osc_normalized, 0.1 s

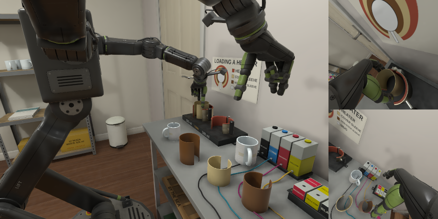R 445 -389 283, 0 0 -100, 100 0 0, 96, tips 15 -12 123, 24 105 124, 6 106 125, -10 40 67, -21 39 59. L 579 91 111, 1 0 -100, -41 -91 0, 73, tips 15 -2 124, 24 -90 125, 6 -90 125, -10 -42 58, -22 -41 52. Base. Camera 100 -707 394, 30 90 -32, 94 -33 -5

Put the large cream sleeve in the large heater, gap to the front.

[0.000, 0.000, 0.000, 0.000, 0.000, 0.000, -1.00, 0.000, 0.000, 0.000, 0.000, 0.000, 0.000, 0.000, 0.000, 0.000, 0.000, 0.000, 0.000, 0.000, 0.000, 0.000, 0.000, -0.001, -0.003, 0.000, 0.000, 0.000, -0.21, 0.000, 0.000, 0.000, 0.000, 0.000, 0.000, 0.000, 0.000, 0.000, 0.000, 0.000, 0.000, 0.000, 0.000, 0.000, 0.000, 0.000, 0.000]
